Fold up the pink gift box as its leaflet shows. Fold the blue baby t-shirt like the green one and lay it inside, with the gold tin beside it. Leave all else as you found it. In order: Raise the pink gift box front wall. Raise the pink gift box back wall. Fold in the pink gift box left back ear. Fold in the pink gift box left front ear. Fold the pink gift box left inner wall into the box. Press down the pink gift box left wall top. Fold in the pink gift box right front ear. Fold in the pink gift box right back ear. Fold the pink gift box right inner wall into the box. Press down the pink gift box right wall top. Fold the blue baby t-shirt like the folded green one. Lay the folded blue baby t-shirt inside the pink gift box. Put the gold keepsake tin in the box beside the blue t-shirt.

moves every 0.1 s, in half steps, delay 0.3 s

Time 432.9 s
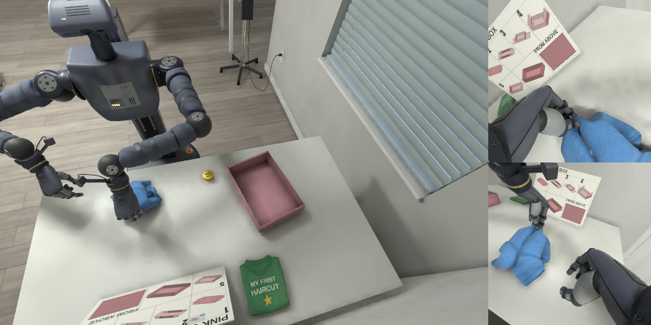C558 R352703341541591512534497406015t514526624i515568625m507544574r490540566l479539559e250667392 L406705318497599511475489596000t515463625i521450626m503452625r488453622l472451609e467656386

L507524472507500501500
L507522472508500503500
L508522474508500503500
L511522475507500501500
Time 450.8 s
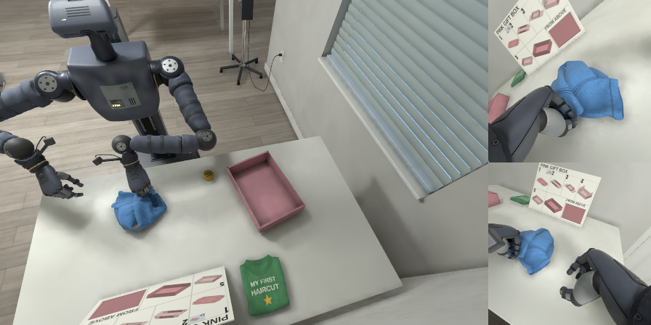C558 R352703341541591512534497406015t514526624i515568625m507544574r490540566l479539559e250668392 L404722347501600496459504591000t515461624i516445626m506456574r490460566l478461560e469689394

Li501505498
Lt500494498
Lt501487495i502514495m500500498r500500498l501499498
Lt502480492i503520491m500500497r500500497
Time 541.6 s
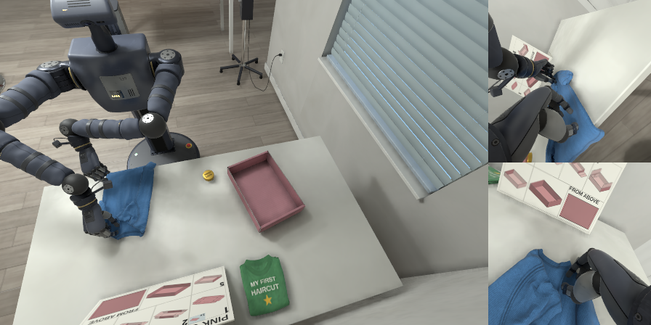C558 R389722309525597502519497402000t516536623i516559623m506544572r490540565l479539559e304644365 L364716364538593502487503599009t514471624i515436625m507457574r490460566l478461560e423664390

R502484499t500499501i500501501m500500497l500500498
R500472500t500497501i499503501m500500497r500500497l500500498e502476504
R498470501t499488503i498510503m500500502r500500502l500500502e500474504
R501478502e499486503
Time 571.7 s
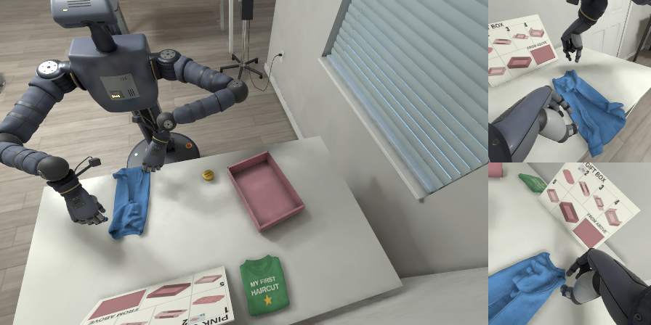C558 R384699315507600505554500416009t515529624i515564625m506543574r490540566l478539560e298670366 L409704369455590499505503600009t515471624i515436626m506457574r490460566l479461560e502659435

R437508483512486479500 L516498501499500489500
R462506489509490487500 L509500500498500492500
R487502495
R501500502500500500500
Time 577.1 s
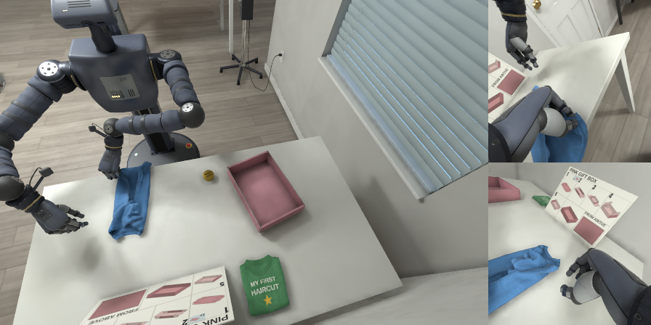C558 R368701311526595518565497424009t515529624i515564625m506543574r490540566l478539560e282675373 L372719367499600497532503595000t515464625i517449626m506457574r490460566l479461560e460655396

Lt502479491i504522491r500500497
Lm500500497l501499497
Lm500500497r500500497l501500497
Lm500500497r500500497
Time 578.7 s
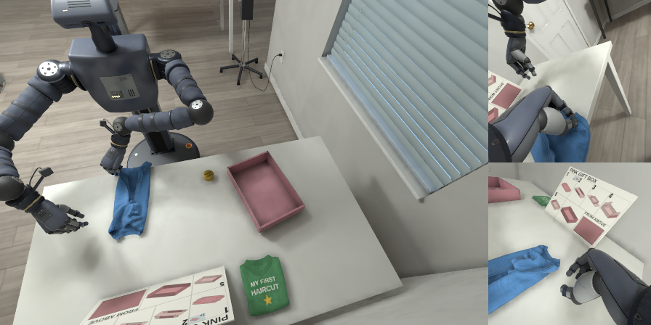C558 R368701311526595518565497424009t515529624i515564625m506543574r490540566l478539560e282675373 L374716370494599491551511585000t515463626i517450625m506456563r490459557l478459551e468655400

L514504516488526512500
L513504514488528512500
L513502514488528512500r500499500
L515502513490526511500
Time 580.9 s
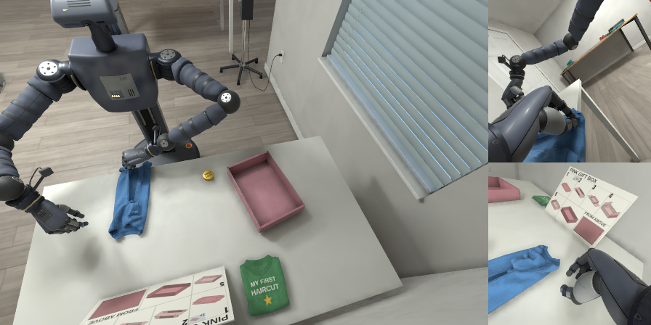C558 R368701311526595518565497424009t515529624i515564625m506543574r490540566l478539560e282675373 L383719378451585481579552531000t515463626i517450625m506455563r490457556l478459551e493662422

L498504505t501490496i501506497m500501504r500502503l500501501
Lt500503498i498490500m500501506r500502507l501502505
Lt500509499i498486500m500502508r500502506l501502508
Lt500510500i498485500m500501507
Li499491500m500500505r500500502
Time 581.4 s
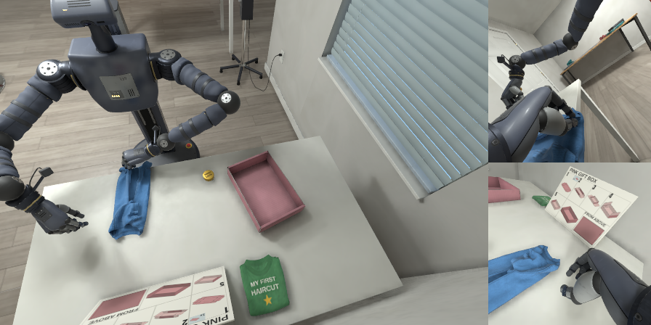C558 R368701311526595518565497424009t515529624i515564625m506543574r490540566l478539560e282675373 L382720378451585481579552531000t515463625i517448625m506456565r490458557l478459551e493662422

Lt500503500i500497500r500500502l500500502
Rt500499500i500501500 L500496500r500500502
R502500499 L502484499502498495500i500501500m500500501r500500502
L503472501505496491500
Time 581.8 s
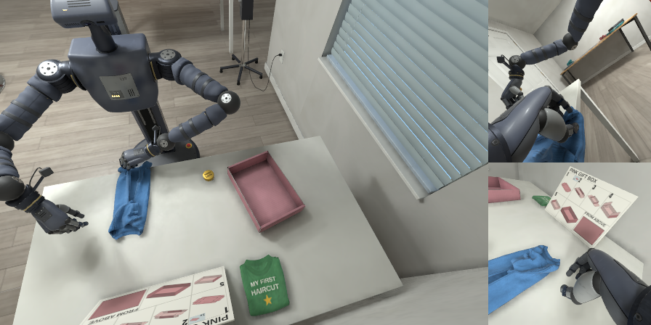C558 R368701311526595518565497424009t515529624i515564625m506543574r490540566l478539560e282675373 L382720378451585481579552531012t515472624i515434625m507457573r490459563l479461559e494663423

R502500499 L505468502506496489500r500501501
R502502499 L506468504506496489500
R504502500 L508470503505494487500
L510474502506494489500
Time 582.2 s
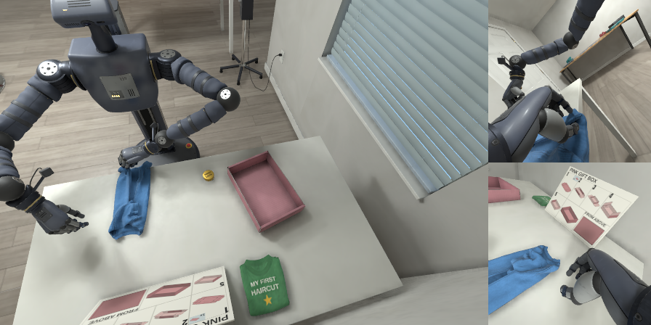C558 R368701311526595518565497424010t515528624i515565625m506543575r490540566l478539560e282675373 L383716378455587482581549534012t515472624i515435625m507457574r490459565l479461560e493658422

R503502501500496500500 L518478496507492490500
R504504498502494499500 L525480488508490489500
R504504498502494499500 L535482475511488490500
R504504498501494497500 L542482463511488490500
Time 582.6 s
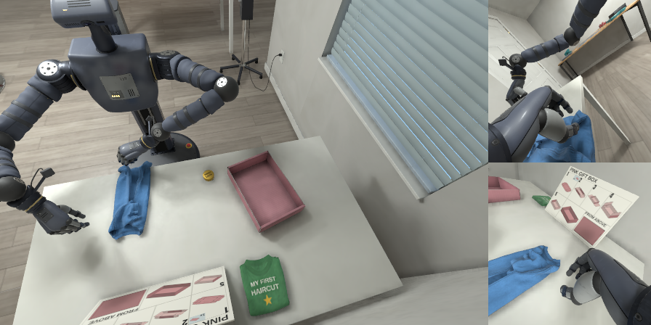C558 R369701311526595518565497424011t515528624i515565625m506543575r490540566l478539560e283675373 L386710379463592484583540539012t515472624i515435625m507457574r490460566l479461560e491644421

R502504499501496497500 L549482453511488490500
R502504499502496499500 L552484447509488491500
R502504499502494499500 L549486444509488491500e446426497
R504504500 L544490447509488491500e457454493
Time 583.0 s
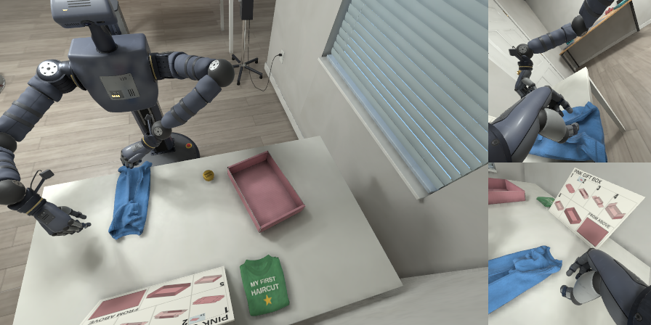C558 R369702311526595520568497427011t515528624i515565625m506543575r490540566l478539560e284676372 L392707374470595487582532547012t515472624i515435625m507457574r490460566l479461560e487628422

R504506500502496499500 L538492445509488491500e471478489
R506506499502494499500 L533494443509488491500e478492486
R505504497501494497500 L526496442509488491500e477500480
R505506497499494498500 L519500442509490496500e478506477
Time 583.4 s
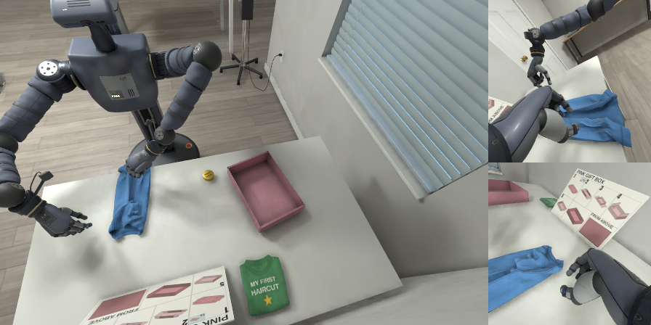C558 R370703310526594522571497429011t515528624i515565625m506543575r490540566l478539560e285676372 L403704362477597491579524556012t515472624i515435625m507457574r490460566l479461560e476612422

R503506496500494500500 L516502444508492498500e479510474
R505506497502494499500 L515504447508492498500e478514473
R507506497502494499500 L517504446508492498500e480516472
R508508498502494499500 L516504444506492499500e480518472
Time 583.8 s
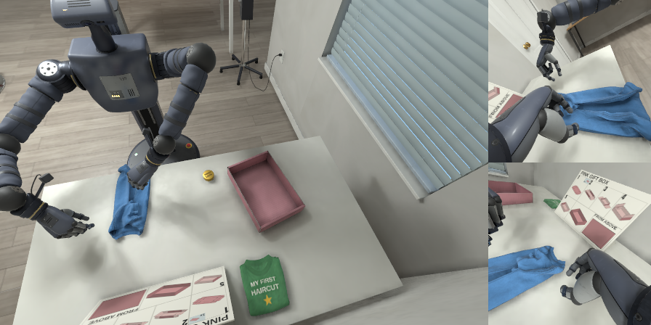C558 R371705310526594523574496433011t515528624i515565625m506543575r490540566l478539560e287677371 L409703349483598497575515564012t515472624i515435625m507457574r490460566l479461560e472612418

R505508497502494499500 L516504444506490499500e478522471
R505508497502494499500 L514508445508490498500e478526471
R507506497500494500500 L514510445508492498500e477530469
R507506497500494500500 L515510442506492499500e478536466
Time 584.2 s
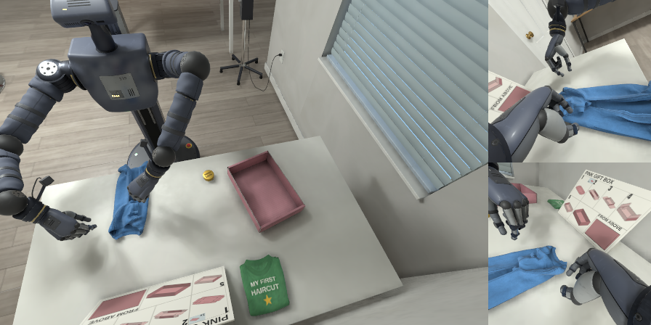C558 R372706310525593526577497436011t515528624i515565625m506543575r490540566l478539560e290678370 L413704337484599502571510570012t515472624i515435625m507457574r490460566l479461560e467615412

R507510497502496499500 L515512442505492497500e486546469
R509510496501496497500 L514514445507492497500e487554468
L511512462
R502502499500498500500 L503506483
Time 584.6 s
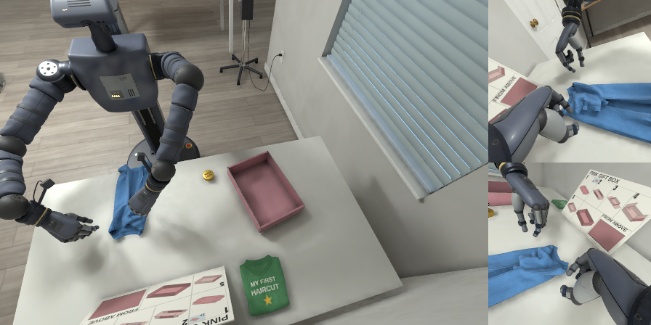C558 R373708309524593527580497439011t515528624i515565625m506543575r490540566l478539560e293678370 L416706326484599507567506574012t515472624i515435625m507457574r490460566l479461560e462622405

L499500498500498500500
hold
hold
hold
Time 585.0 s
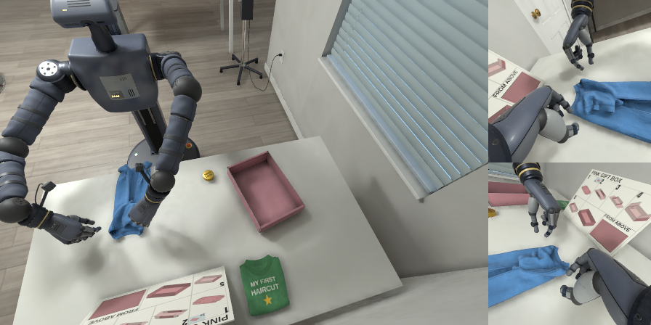C558 R375709308525593529581497441011t515528624i515565625m506543575r490540566l478539560e295679369 L417708318486598510565502576012t515472624i515435625m507457574r490460566l479461560e460630400

hold
hold
L503500501
hold
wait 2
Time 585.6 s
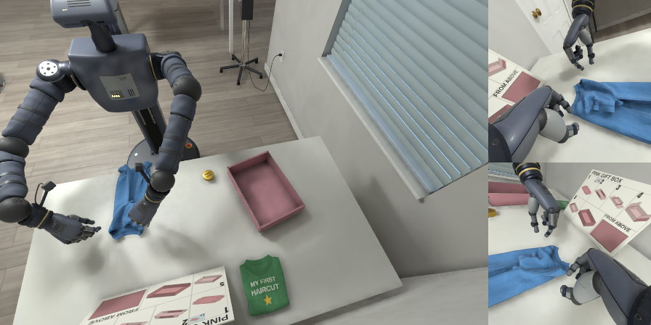C558 R375709308524593529581497441011t515528624i515565625m506543575r490540566l478539560e295679369 L417708318485598510564502577012t515472624i515435625m507457574r490460566l479461560e460630401

R504502500498496501500t500497500i499503500 L497502499501488506500t500499500
R511504499496494502500 L497504499502476510500t500494499i500505499m500500499r500500499l500500499e519504507
R515506500496492502500i500503500 L496506500503472512500t500498500i500502500m499500500r500500501l501500500
R513506500496492502500 L496508500503472512500t500495499i500505499m500500499r500499500l500500499
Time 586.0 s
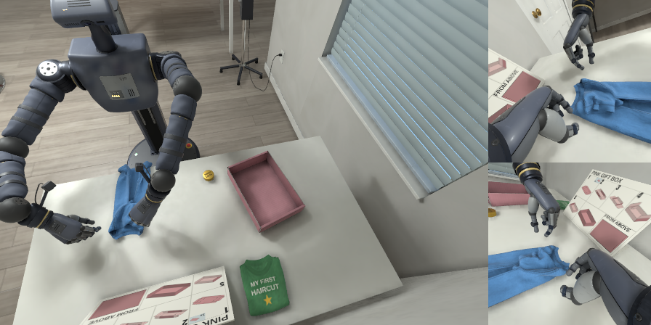C558 R375709308524593528581497441011t515528624i515565625m506543575r490540566l478539560e295679369 L418708318485598510564502577012t515472624i515435625m507457574r490460566l479461560e460630401

R511506499496492502500 L496506500503472512500t500502500i500498500m500500501r500500501l500500501
R511506499496492502500 L494506501503472512500i500499501
R513506499496492502500 L494506501503472512500t500502501
R513506499496494502500 L496506500503472512500
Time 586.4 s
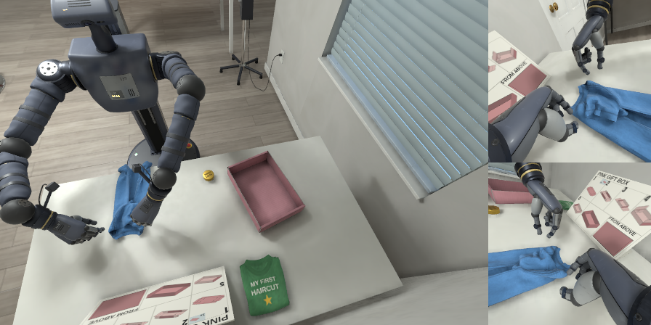C558 R377710308522594527584496446015t515526624i515568625m506543575r490540566l478539560e298679368 L417710318476597508548505588007t515469624i515438625m506457574r490460566l479461559e462630402

R513506500496492502500 L496508500503472512500l500500499
R511506499496492502500 L494508501503472512500
R513504499496492502500 L494506501503472512500
R513504499497494504500 L494506501503472512500e498496501
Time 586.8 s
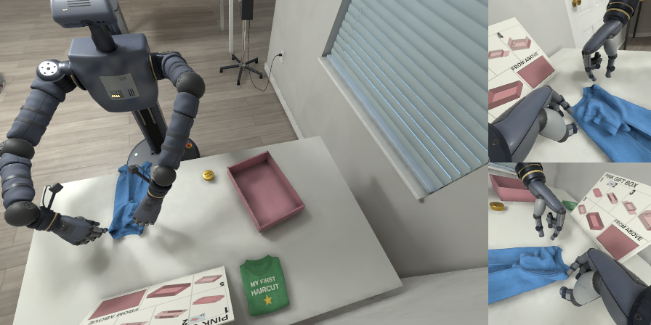C558 R379711308519595526587496450015t515526624i515568626m506543575r490540566l478539560e301679367 L415711318467594505531506595009t515470624i515436626m507457575r490460566l478461560e462627403

R513506500497494504500 L495508498502474514500
R511506499496492502500 L497510499500478515500
L497506499501486511500
L498502501
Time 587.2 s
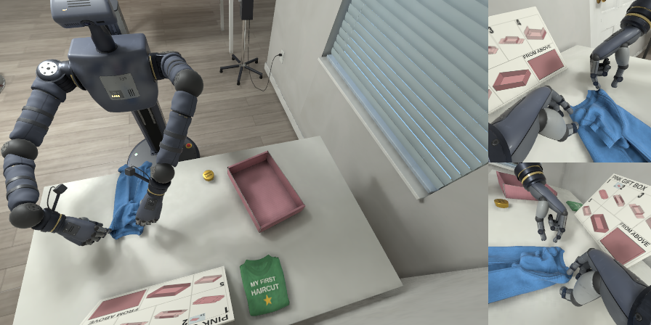C558 R382713307517595525589496455015t515526624i515568626m506543575r490540566l478539560e305678366 L414712318458591500510505599008t515470625i515436626m507457575r490460566l478461559e461626403

hold
hold
hold
hold
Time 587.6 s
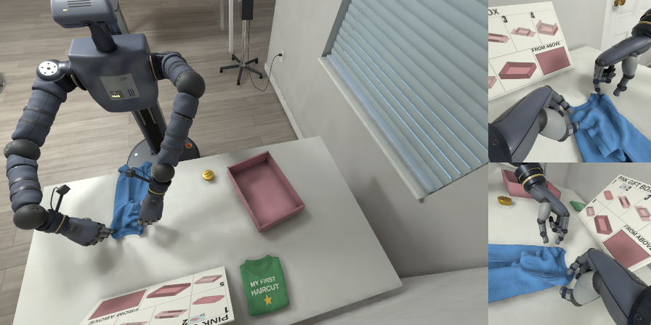C558 R384714307514596524591497459015t515526624i515568626m506543575r490540566l478539560e307678366 L413714317451587494496504600008t515470625i515436626m507457575r490460566l478461559e463627403

R506508499 L496508500
R511516499 L491516500
R511520499 L493520499501500497500
R506518499 L495520498
R503516501 L497516499
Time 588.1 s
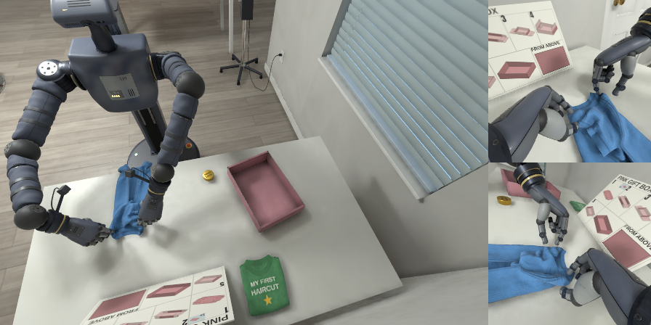C558 R384715307514596524591497459015t515526624i515568626m506543575r490540566l478539560e307678366 L412715317451587495496504600008t515470625i515436626m507457575r490460566l478461559e462627403

R501516502 L498514501500498500500
R500516500 L501514502
R500514500 L499514503
L500508500
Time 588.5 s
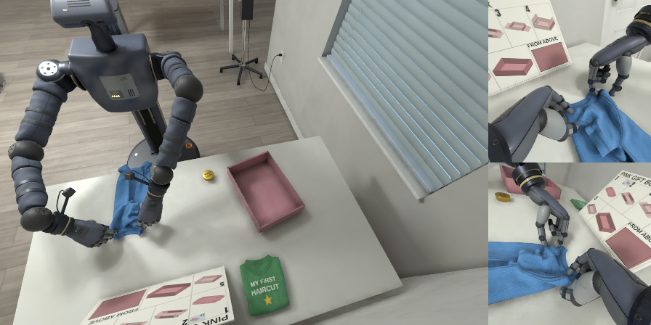C558 R385718307514596524591497459015t515526624i515568626m506543575r490540566l478539560e309680366 L411718317452588495496504600008t515470625i515436626m507457575r490460566l478461559e461630401

hold
L500500500
hold
Lt499501500
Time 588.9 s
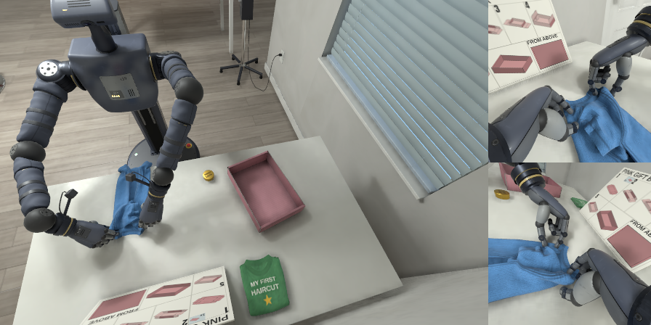C558 R385721307514596524591497459015t515526624i515568626m506543575r490540566l478539560e309681367 L411721317452588495495504600008t515470625i515436626m507457575r490460566l478461559e461631401

hold
R500500500t501506500i500495500
hold
Rt500506500i500495500
Rt500505500i500494500
Rt499504500i500494500
Rt500505500i501494500
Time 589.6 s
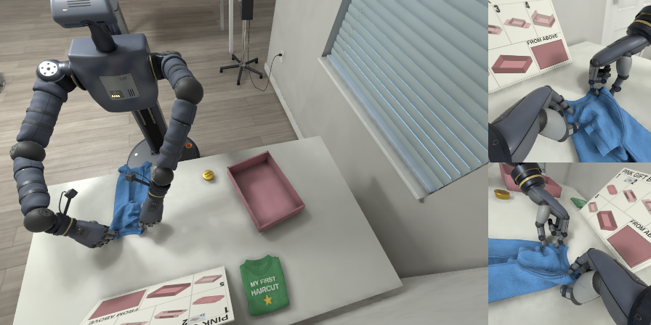C558 R385721307514596524591497459011t515528625i515566626m506543575r490540566l478539560e309681367 L411721317452587495495504600009t515470625i515437626m507457575r490460566l478461559e461631401

Rt500505500i501494500
Rt500505500i501494500
Rt500505500i501494500
Rt500505500i501494499 Lt499500499
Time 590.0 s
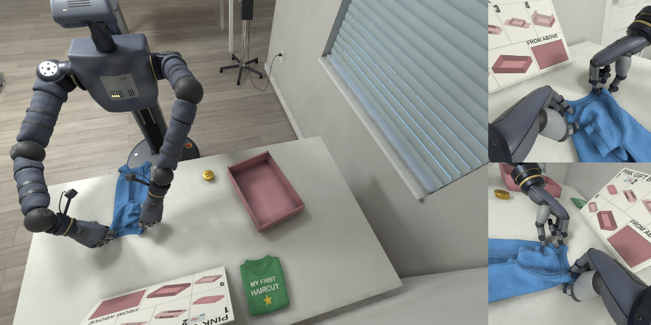C558 R385721307514596524591497459001t515535625i516558626m506543575r490540566l478539560e309681367 L411721317452588495495504600009t515470625i515437626m507457575r490460566l478461559e461631401

Rt500507500i501493498
Rt500508499
Rt501509497i501491497m500500499l501500499 Lt499500500
Rt502516494i503483494m500500497r500500497l501500497
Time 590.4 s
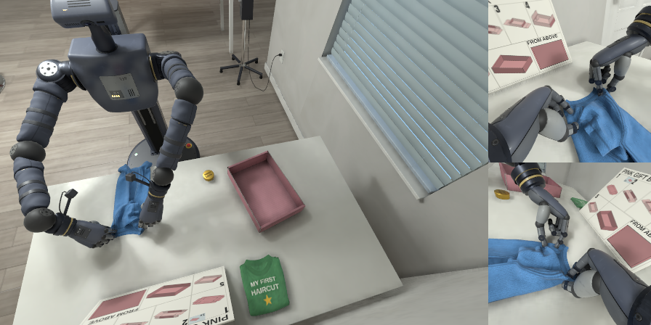C558 R385721307514596524591497459000t515538625i517554626m506543575r490540566l478539560e309681367 L411721317452588495495504600009t515470624i515437626m507457575r490460566l478461559e461631401

Rt502521491i504478491
Rm500500497r500500497 Lt500500501
Rm500500497r500500497l501500498
Rm500500497l501500498
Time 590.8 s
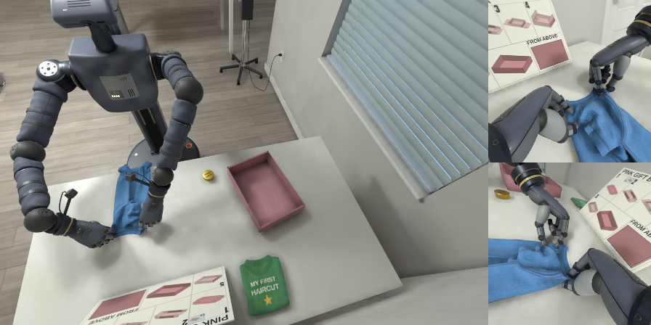C558 R385721307514596524591497459000t515539626i518553626m506543573r490540565l479539559e309681367 L411721317452588495495504600009t515470624i515437626m507457575r490460566l478461559e461631401

Rm500500497r500500497l500500498
Rm500500497r500501497l500500498
Rm500500497l500500498
Rm500500497r500501497l500501498
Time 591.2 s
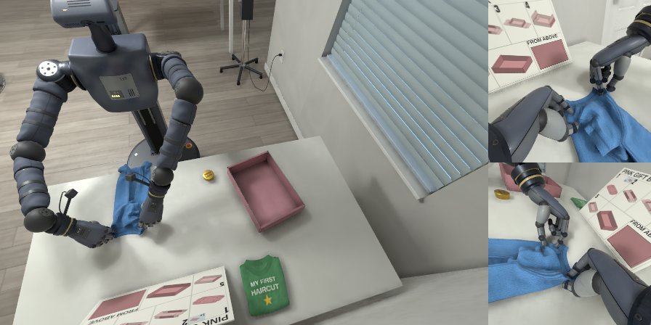C558 R385721307514596524591497459000t514539625i516552626m506543570r490540562l479539556e309681367 L411721317452588495495504600009t515470625i515437626m507457575r490460566l478461559e461631401

Rm500500497l500501498
Rr500501498
Rm500501498l500501499
Rr500501499l500501499
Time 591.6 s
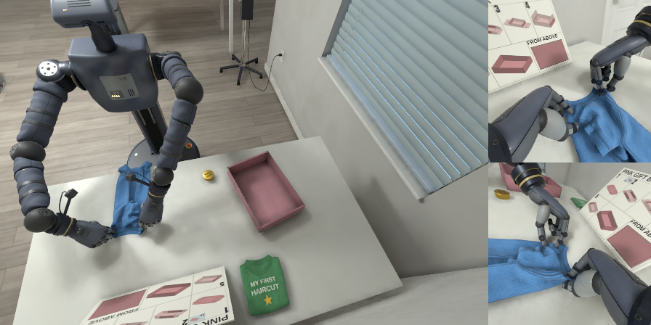C558 R385721307514596524591497459000t514539625i516552626m506544565r490541558l479540553e309681367 L411721317452588495495504600009t515470625i515437626m507457575r490460566l478461559e461631401

Rm500501499r500502499l500501499
hold
Lt500494500i501507500
hold
Lt500494500i501507500
Lt500494499i501507499
Lt499494499i500507499
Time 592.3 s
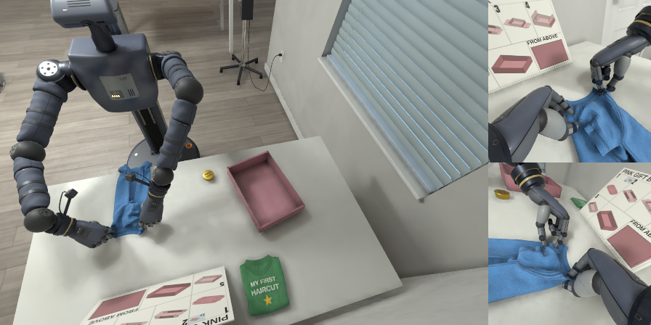C558 R385721307514596524591497459000t514539625i516552626m506545563r490543556l478542551e309681367 L411721317452588495495504600005t515468625i516439626m506457575r490460566l478461559e461631401

Lt499494500i500506499
Li501505499
Lt500494500i501506499
Lt500492499i501506498
